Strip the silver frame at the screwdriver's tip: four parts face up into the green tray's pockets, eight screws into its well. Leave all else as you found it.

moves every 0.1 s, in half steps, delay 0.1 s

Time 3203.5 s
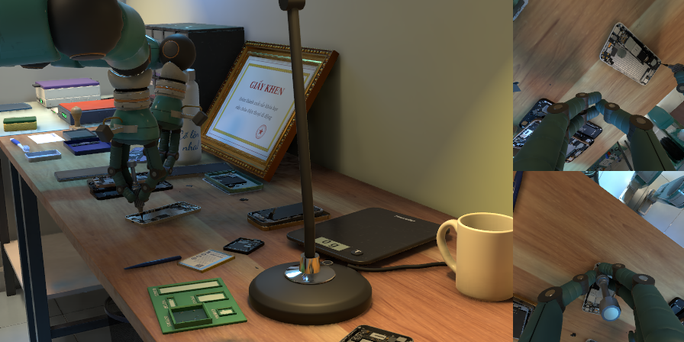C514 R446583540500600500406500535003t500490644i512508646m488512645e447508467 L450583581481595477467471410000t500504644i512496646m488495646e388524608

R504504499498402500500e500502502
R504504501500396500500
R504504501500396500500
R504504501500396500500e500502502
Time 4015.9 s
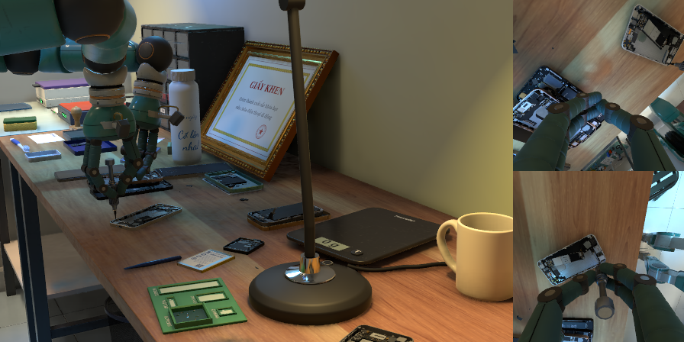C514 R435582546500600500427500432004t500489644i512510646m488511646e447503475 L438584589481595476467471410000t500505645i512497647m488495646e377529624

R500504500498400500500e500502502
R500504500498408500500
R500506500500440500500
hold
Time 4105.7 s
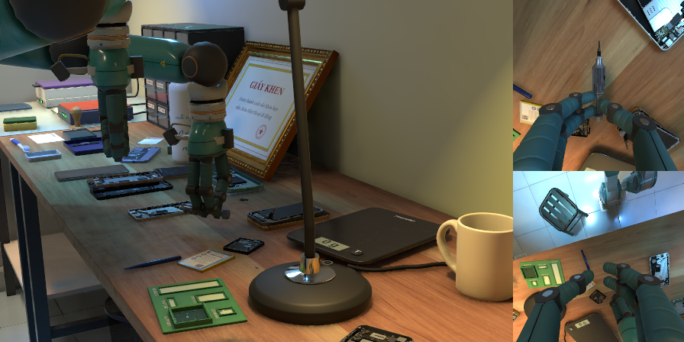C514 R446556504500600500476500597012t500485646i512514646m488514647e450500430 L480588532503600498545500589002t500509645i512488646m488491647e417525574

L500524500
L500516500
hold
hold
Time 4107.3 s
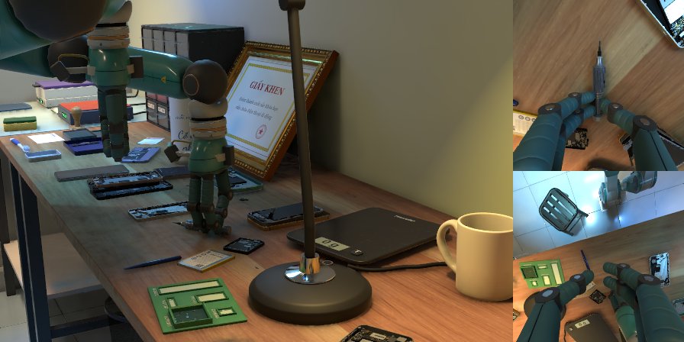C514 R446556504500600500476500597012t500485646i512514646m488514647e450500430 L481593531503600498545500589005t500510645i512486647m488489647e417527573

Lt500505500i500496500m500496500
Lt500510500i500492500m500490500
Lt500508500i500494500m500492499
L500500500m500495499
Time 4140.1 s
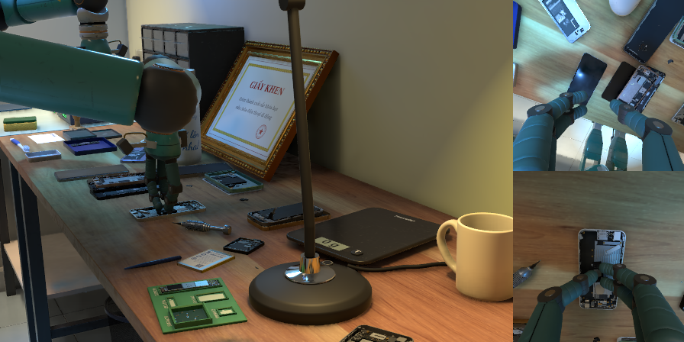C514 R455594560500600501447500585002t500490644i512509645m488509645e467535486 L414558630500600500573500432032t500525645i512476646m488476647e349508666

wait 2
R500498500
R500494500
R500490500
R500488500
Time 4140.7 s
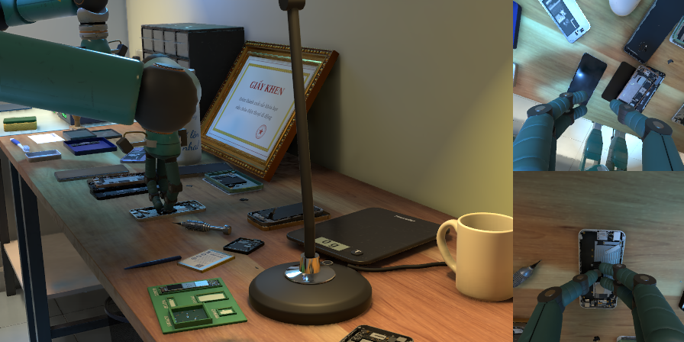C514 R455593560500600500447500585002t500490644i512509645m488509645e467534486 L414558630500600500573500432032t500525645i512476646m488476647e349508666

R500484500
R500482500
R500480500
R500480500
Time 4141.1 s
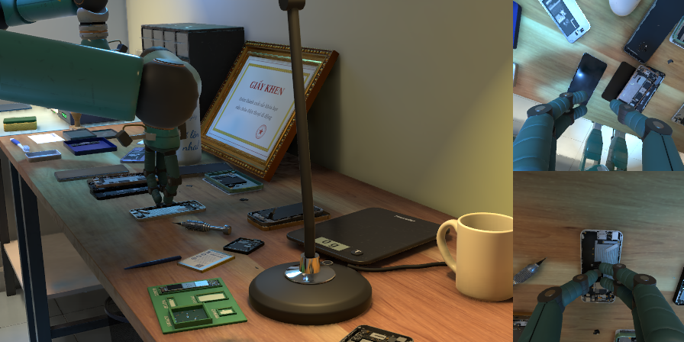C514 R455589560500600501447499585002t500490644i512509645m488509645e468533486 L414558630500600500573500432032t500525645i512476646m488476647e349508666

R500482500
R502484500
R502490500
R500496500
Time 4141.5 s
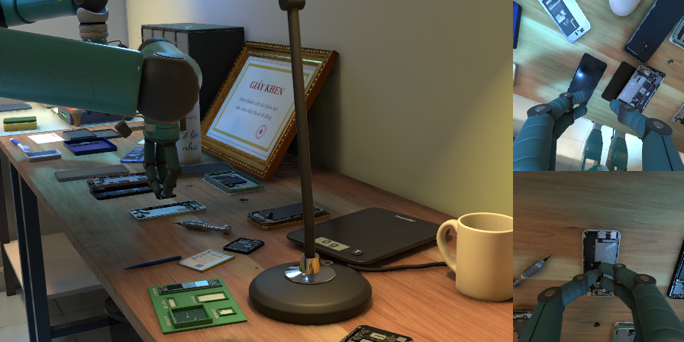C514 R455586560500600501447500585002t500490644i512509645m488509645e468531486 L414558630500600500573500432032t500525645i512476646m488476647e349508666

hold
hold
R502482489
R508468472500502500500
R516476447500506500500
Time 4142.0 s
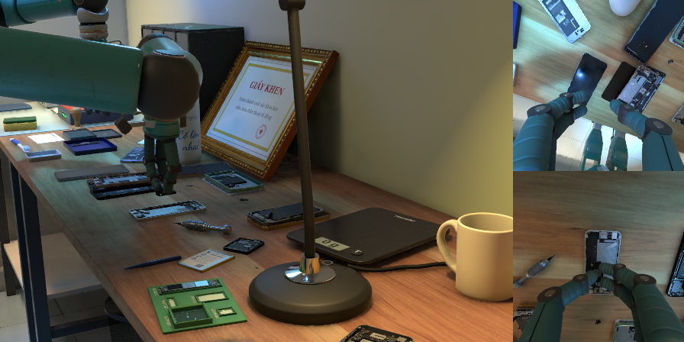C514 R456582557500600501447500585002t500490644i512509645m488509645e469529483 L414558630500600500573500432032t500525645i512476646m488476647e349508666

R520494424500508500500
R524500413500508500500
R524500413500508500500
R524500413500508502500
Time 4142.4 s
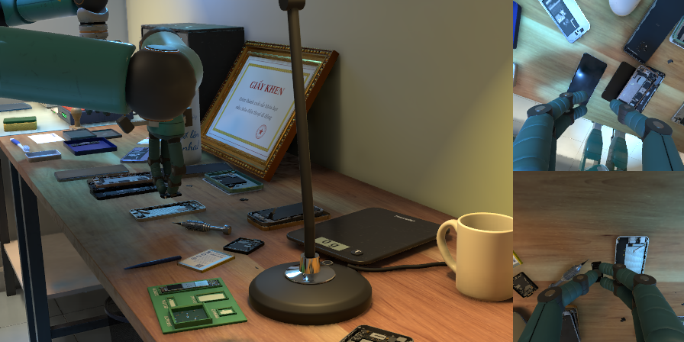C514 R460581542501600501452500588002t500490644i512509645m488509645e468527470 L414558630500600500573500432032t500525645i512476646m488476647e349508666

R524502413498508502500
R524502413498510500500e476470415
R524502413500510500500
R524500413500508500500
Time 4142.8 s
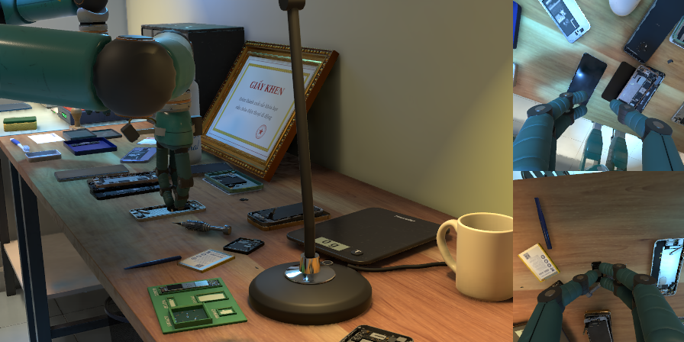C514 R466582521500600501459499591002t500490644i512509645m488509645e462521446 L414558630500600500573500432032t500525645i512476646m488476647e349508666

R524500413498508500500
R524500413498510500500
R524500413500510500500
R524500411500508500500
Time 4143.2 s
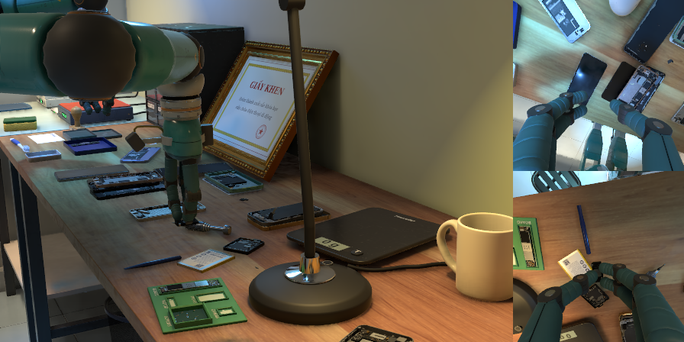C514 R470582505500600500464500593002t500490644i512509645m488509645e456516434 L414558630500600500573500432032t500525645i512476646m488476647e349508666

R524500411500508500500
R524500413500508500500
R524500413500508500500
R524500413500510498500
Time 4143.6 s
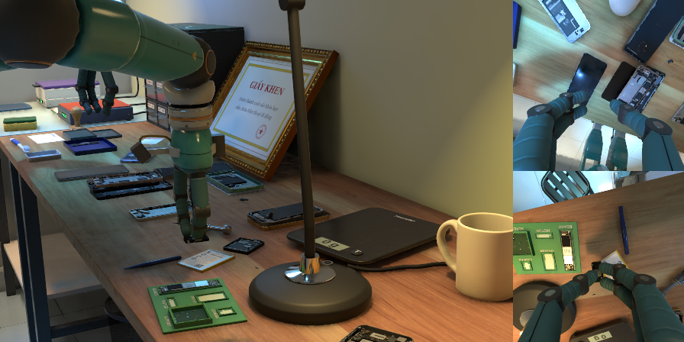C514 R476582484500600500470500595002t500490644i512509645m488509645e442503420 L414558630500600500573500432032t500525645i512476646m488476647e349508666

R524500413500510498500
R523500419500508500500
R519504432500506500500
R511516458500504500500
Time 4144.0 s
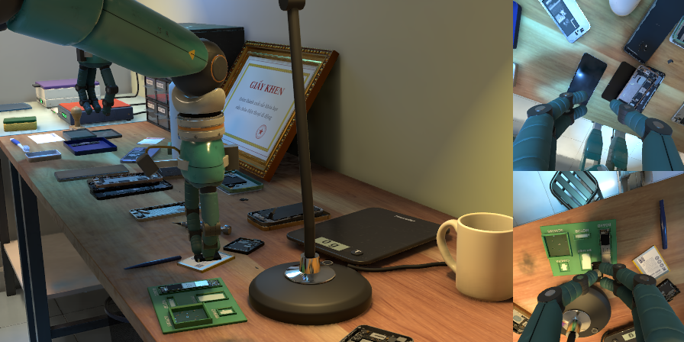C514 R481582467500600501476499597002t500490644i512509645m488509645e434494416 L414558630500600500573500432032t500525645i512476646m488476647e349508666

R505524481
R501518496
hold
R500502500
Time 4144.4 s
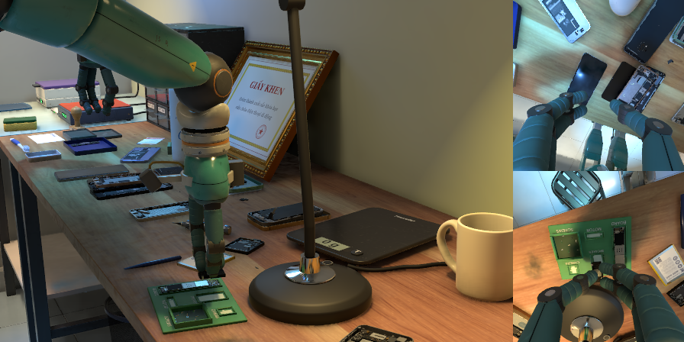C514 R481585464500600501477499597002t500490644i512509645m488509645e434494416 L414558630500600500573500432032t500525645i512476646m488476647e349508666

hold
R500502500
R500512500
R498524500
R498526502
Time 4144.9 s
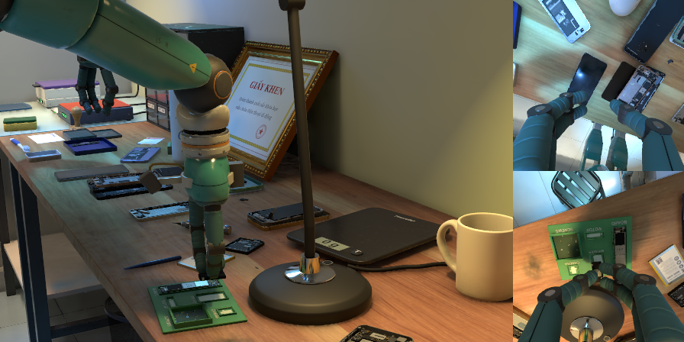C514 R481587464500600501477499597002t500490644i512509645m488509645e435495416 L414558630500600500573500432032t500525645i512476646m488476647e349508666

R500522502
R500516500
R500512500
R500508500
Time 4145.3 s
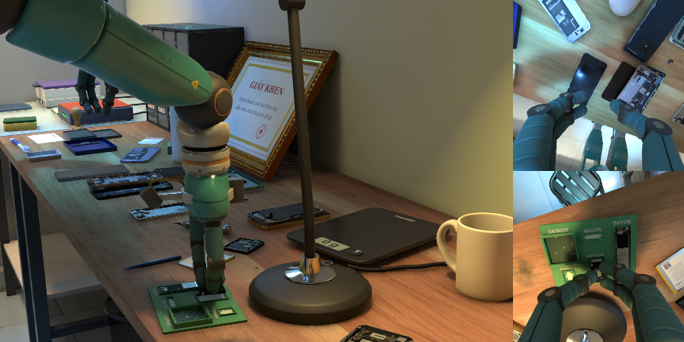C514 R481592465500600501477499597002t500490644i512509645m488509645e436498416 L414558630500600500573500432032t500525645i512476646m488476647e349508666

hold
hold
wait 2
R500502500
R500504500
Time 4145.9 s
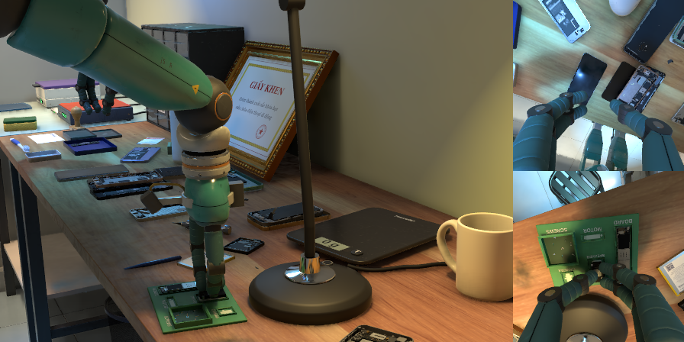C514 R481592465500600501477499597002t500490644i512509645m488509645e436498416 L414558630500600500573500432032t500525645i512476646m488476647e349508666

hold
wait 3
R500502500
hold
hold
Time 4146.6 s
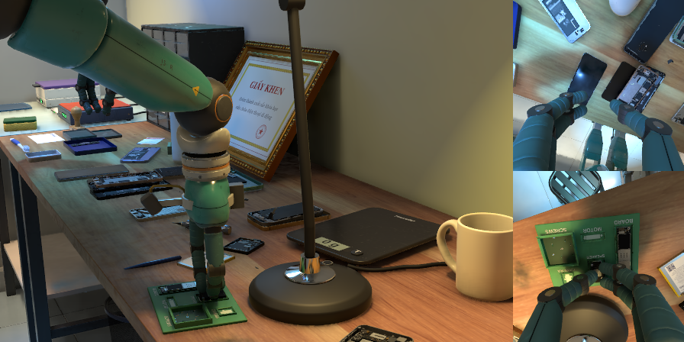C514 R481593465500600501477499597002t500490644i512509645m488509645e436499417 L414558630500600500573500432032t500525645i512476646m488476647e349508666

hold
R500502500
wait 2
Rt500501500i500499500
Rt500497501i500503501m500503501
Rt500494501i500506501m500506501
Rt500492501i500508501m500507501
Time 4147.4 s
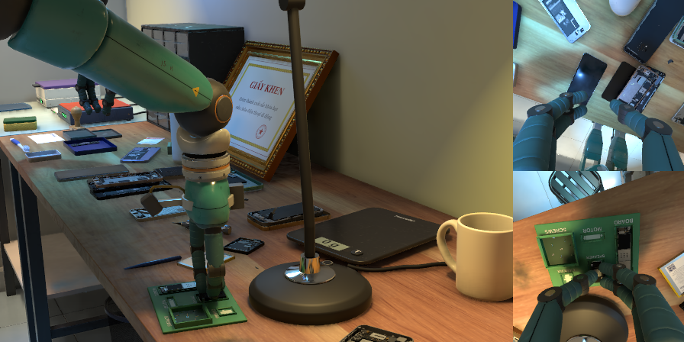C514 R481593465500600501477499597003t500490644i512510646m488510645e437499417 L414558630500600500573500432032t500525645i512476646m488476647e349508666

Rt500492502
Rt500492502i500507501m500505501
Ri500504501
Ri500501501m500501501
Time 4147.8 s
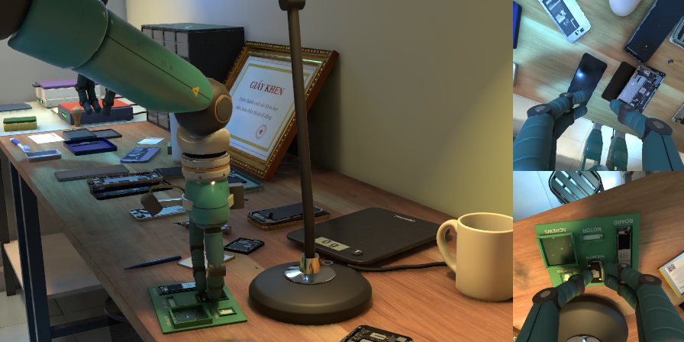C514 R481593465500600501477499597016t500483645i512516646m488516646e437499417 L414558630500600500573500432032t500525645i512476646m488476647e349508666

Ri500499500
Ri500499500
hold
Rt500500501
R500494500
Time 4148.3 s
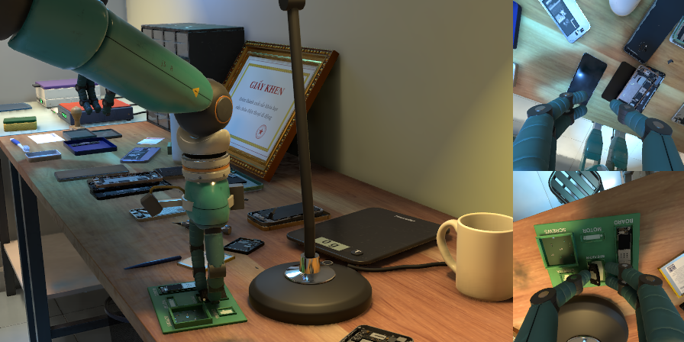C514 R481593465500600501477499597019t500480646i512517647m488517647e437499417 L414558630500600500573500432032t500525645i512476646m488476647e349508666

R500484500
R506468501t500501500
R515450504t500502499
R521442507
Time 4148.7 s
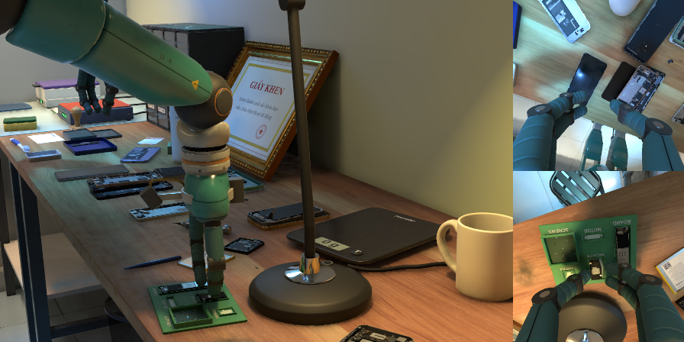C514 R482589465500600501477499597019t500481646i512517647m488517647e435496416 L414558630500600500573500432032t500525645i512476646m488476647e349508666

R521444507
R517460503
R508482501
hold
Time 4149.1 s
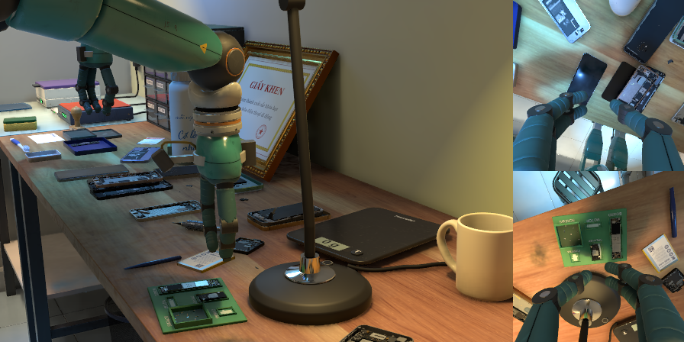C514 R486578466500600500477500597018t500482646i512517647m488517647e435495417 L414558630500600500573500432032t500525645i512476646m488476647e349508666

R500500500
hold
R498500514500492500500t500505500i500494500m500494500
R494500537500480500500
R491500554500470500500t500505500i500494500m500494500
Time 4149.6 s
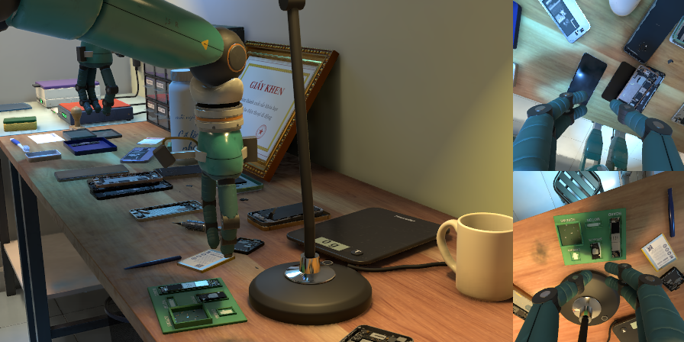C514 R486578468500600500473500596013t500484646i512514647m488514647e437497417 L414558630500600500573500432032t500525645i512476646m488476647e349508666

R492500562500466500500t500505500i500494500m500494500
R492500564500464500500t500505500i500494500m500494500e534532521
R490500564500464500500t500505500i500494500m500494500e534528525
R490500564500464500500i500498499m500498499
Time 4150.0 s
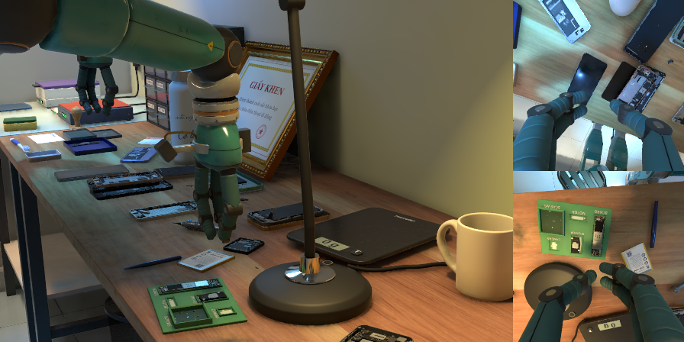C514 R484578479500600501452500588002t500490646i512508647m488508647e442502420 L414558630500600500573500432032t500525645i512476646m488476647e349508666

R490500564500464500500t500504498i500496498m500496498
R490500564500464500500t500506498i500495498m500495498
R490500564500464500500t500505498
R490500564500464500500m500496499
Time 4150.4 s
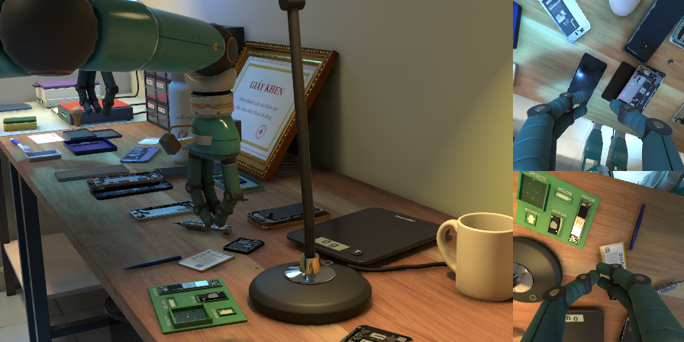C514 R482578495500600500428500570000t500494645i512504646m488504646e451511428 L414558630500600500573500432032t500525645i512476646m488476647e349508666

R490502564500466500500t500501499i500499499m500498499
R490502564500466500500
R490502564500464500500t500502499
R490502564500466500500i500498500
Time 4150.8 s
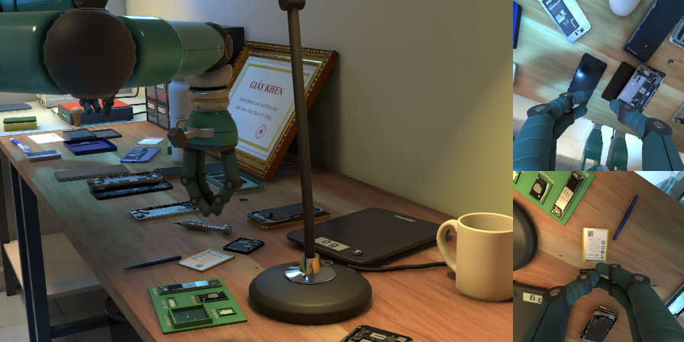C514 R480578507500600500414500552000t500494645i512504646m488503646e457516436 L414558630500600500573500432032t500525645i512476646m488476647e349508666

R490502564500470500500e527518552
R491502566500480500500e525516555
R491504568e524518559
R489506569500498500500e523518563
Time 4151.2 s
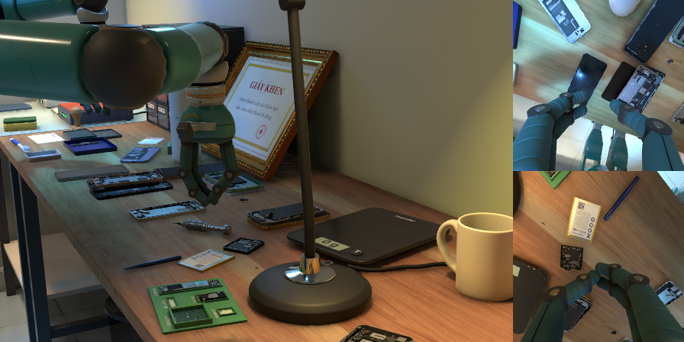C514 R478579521500600500405500532000t500494645i512503646m488503646e463520448 L414558630500600500573500432032t500525645i512476646m488476647e349508666

R489504571
R489504571
R489506569
R489506569
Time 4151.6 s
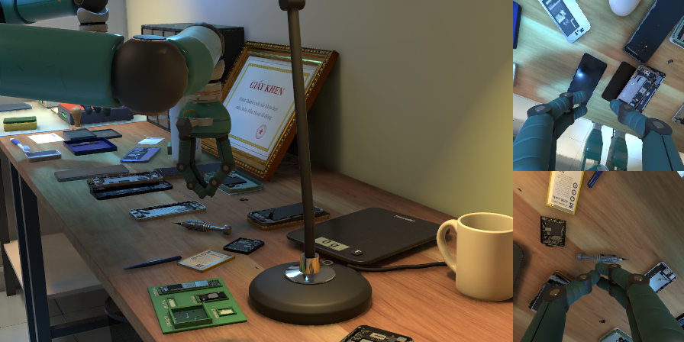C514 R475580538500600500405500531000t500494645i512503646m488503646e468525465 L414558630500600500573500432032t500525645i512476646m488476647e349508666

R491506570
R491506570
R489508569
R489506569
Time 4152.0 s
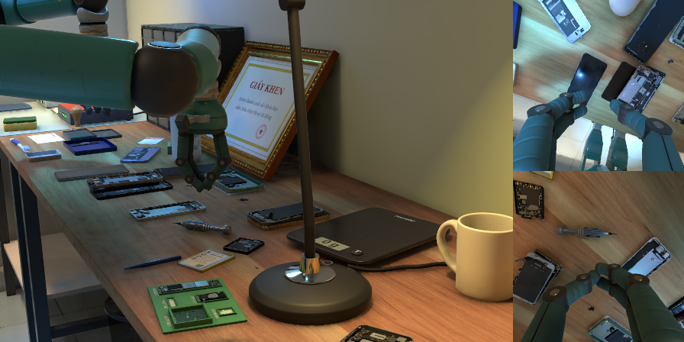C514 R474581551500600500405500531000t500494645i512503646m488503646e469527476 L414558630500600500573500432032t500525645i512476646m488476647e349508666

R489506569
R490504564
R493506554
R496504537
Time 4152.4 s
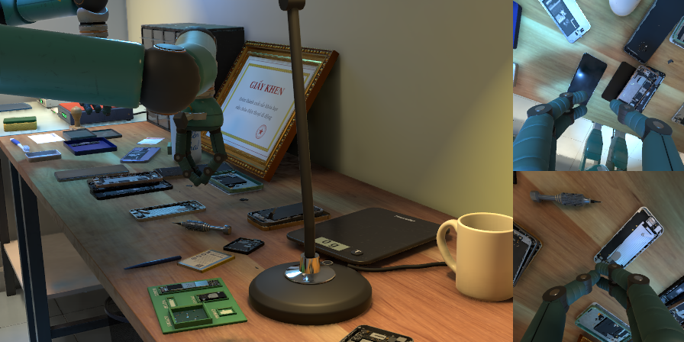C514 R471582567500600500405500531000t500494645i512503646m488503646e467529494 L414558630500600500573500432032t500525645i512476646m488476647e349508666

R499502516
hold
hold
hold
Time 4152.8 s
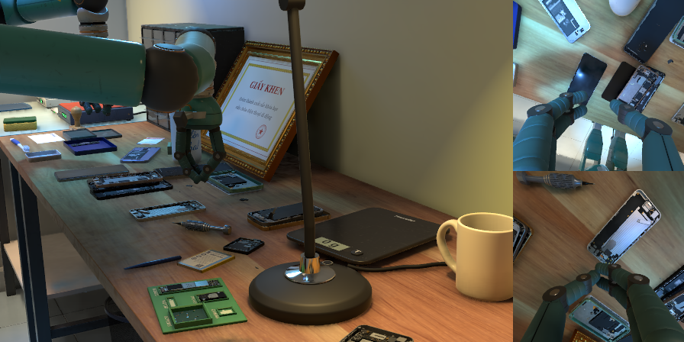C514 R471583570500600500405500531000t500494645i512503646m488503646e467529496 L414558630500600500573500432032t500525645i512476646m488476647e349508666

hold
R496510488500498500500
R492522477
R491528471500496500500
R492528473500496500500
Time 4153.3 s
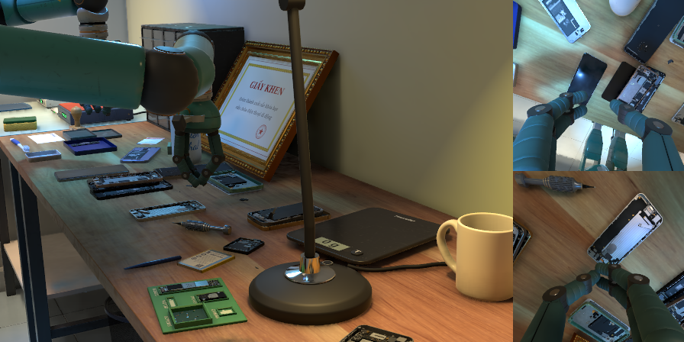C514 R470586567500600500405500530000t500494645i512503646m488503646e467531492 L414558630500600500573500432032t500525645i512476646m488476647e349508666

R493526481
R496524488500498500500
R499520494e499504496
R500518498e500500498
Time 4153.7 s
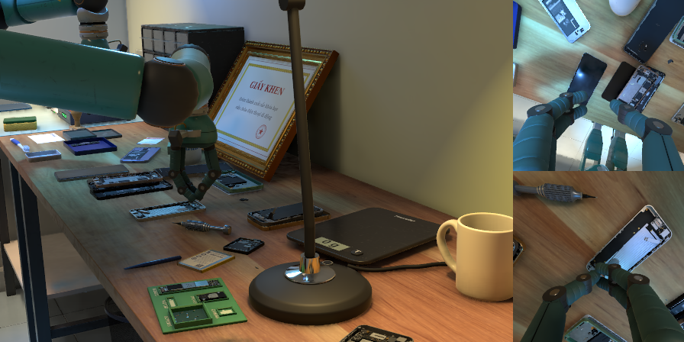C514 R469591563500600501404500528000t500494645i512503646m488503646e467533488 L414558630500600500573500432032t500525645i512476646m488476647e349508666

hold
hold
R500500500
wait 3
R500502500
hold
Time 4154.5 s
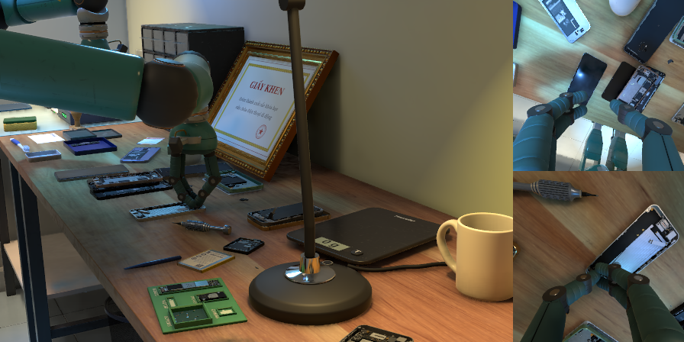C514 R468593563500600501404500528000t500494645i512503646m488503646e467533488 L414558630500600500573500432032t500525645i512476646m488476647e349508666

R500502500
hold
R500502500
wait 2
Rt500504499i500497499m500497499
R498502500
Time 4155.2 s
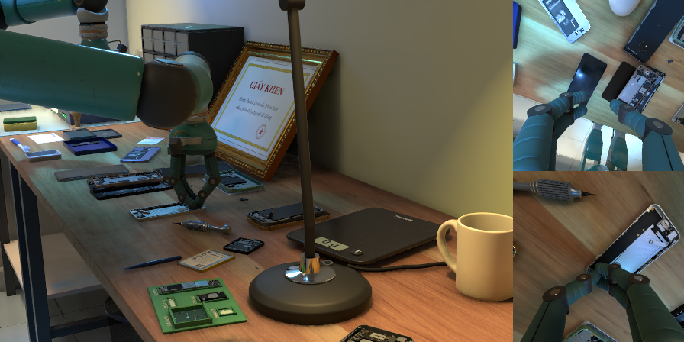C514 R468593563500600501404500528000t500494645i512503646m488503646e467533488 L414558630500600500573500432032t500525645i512476646m488476647e349508666

R494502501498500500500
R488502500m500496499
R486500500t500503499m500497499
R486502500t500501499i500498499m500498499
